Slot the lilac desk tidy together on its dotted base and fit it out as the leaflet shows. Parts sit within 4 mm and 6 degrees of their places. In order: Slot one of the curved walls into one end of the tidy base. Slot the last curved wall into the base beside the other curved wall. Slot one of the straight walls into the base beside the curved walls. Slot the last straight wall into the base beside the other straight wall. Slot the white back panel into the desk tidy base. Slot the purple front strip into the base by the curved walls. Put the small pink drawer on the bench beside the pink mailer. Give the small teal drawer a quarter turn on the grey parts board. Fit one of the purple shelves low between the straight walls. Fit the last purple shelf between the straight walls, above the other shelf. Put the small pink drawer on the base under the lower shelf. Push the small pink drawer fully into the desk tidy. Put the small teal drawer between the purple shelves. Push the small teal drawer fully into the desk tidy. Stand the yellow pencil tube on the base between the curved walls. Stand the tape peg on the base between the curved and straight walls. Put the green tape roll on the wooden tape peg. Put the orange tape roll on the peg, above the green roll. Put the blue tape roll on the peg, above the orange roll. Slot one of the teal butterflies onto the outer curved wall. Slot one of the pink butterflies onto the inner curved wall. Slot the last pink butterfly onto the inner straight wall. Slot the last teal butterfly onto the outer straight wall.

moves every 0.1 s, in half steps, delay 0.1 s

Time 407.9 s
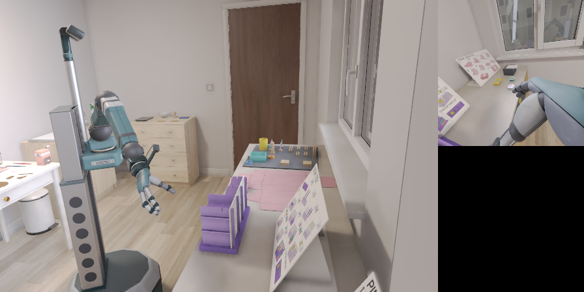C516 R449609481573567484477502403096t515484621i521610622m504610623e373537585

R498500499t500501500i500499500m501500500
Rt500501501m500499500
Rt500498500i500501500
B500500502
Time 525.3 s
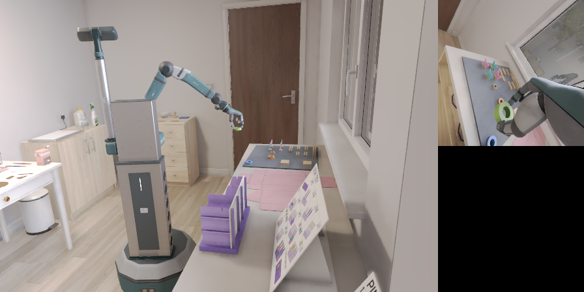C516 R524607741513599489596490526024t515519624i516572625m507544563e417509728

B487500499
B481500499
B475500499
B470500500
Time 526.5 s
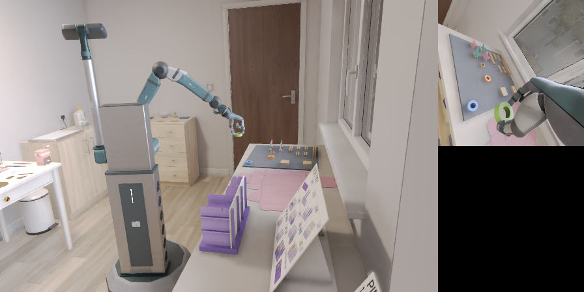C516 R523607700513599489596491526024t515519624i516572625m507544563e416509685

Rt502514497 B435500499
B432500498
B430500498
B428500498
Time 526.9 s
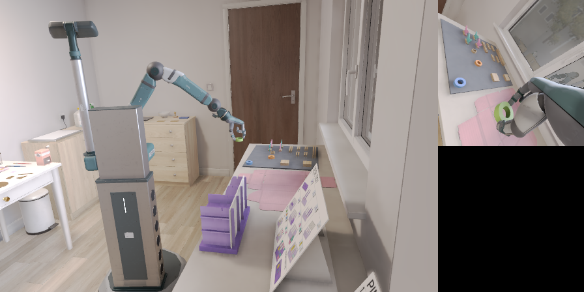C516 R521607668513599489596491525024t516519624i516572625m507544563e415509656

B428500498
B427500498
B427500498
B426500499
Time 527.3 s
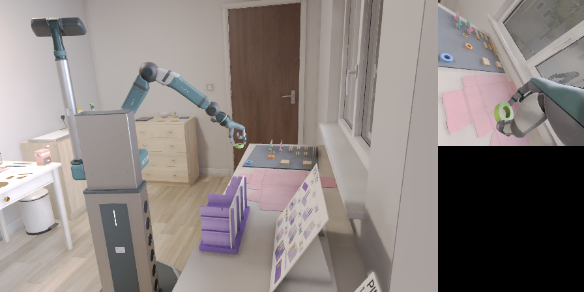C516 R520607635513599489596490525024t516519624i516572625m507544563e413509624

B428500499
B428500498
B430500498
B432500498
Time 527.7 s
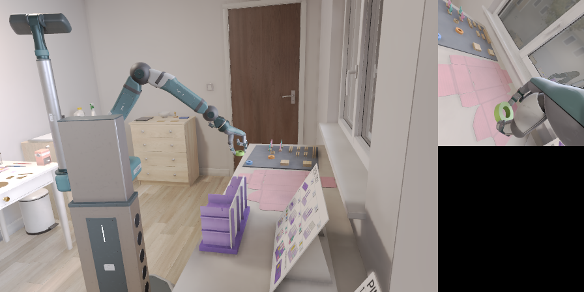C516 R519607602513599489597490524024t516519624i516572625m507544563e412509591

B433500498
B436500498
B440500499
B443500499
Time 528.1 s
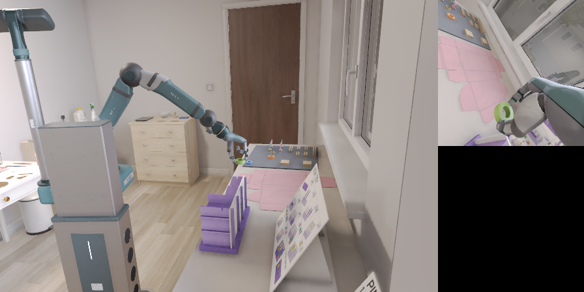C516 R517607572513599489597490524024t516519624i516572625m507544563e410509562

B446500499
B450500499
B455500499
B459500499
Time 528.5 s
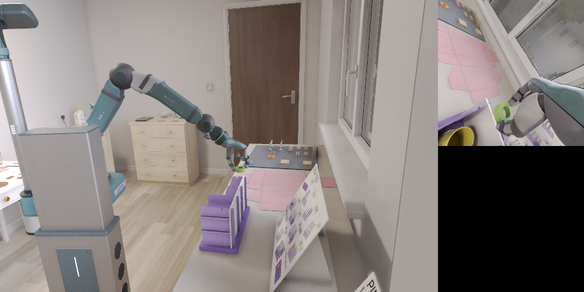C516 R516607547512599489597490523024t516519624i516572625m507544563e409509538

B464500499
B469500499
B475500499
B480500499
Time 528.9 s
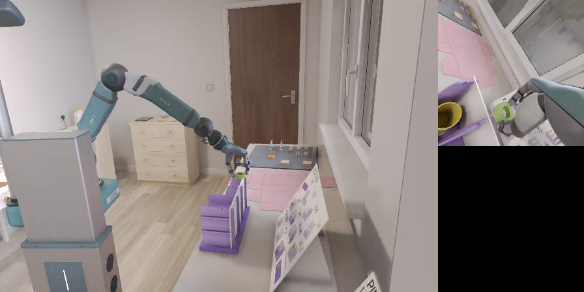C516 R515607531512599489597490523024t516519624i516572625m507544563e408509522

B485500500
B490500500
hold
hold
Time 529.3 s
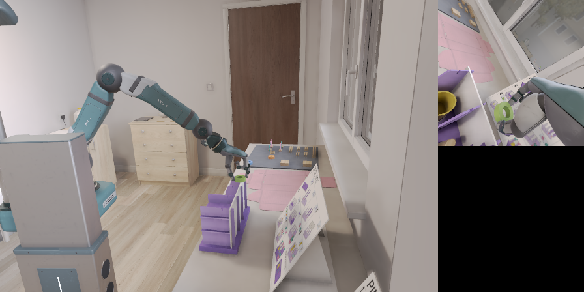C516 R514607523512599489597490523024t516519624i516572625m507544563e407509514

hold
R479510502500500503500
R458522504
R441534510502500504500
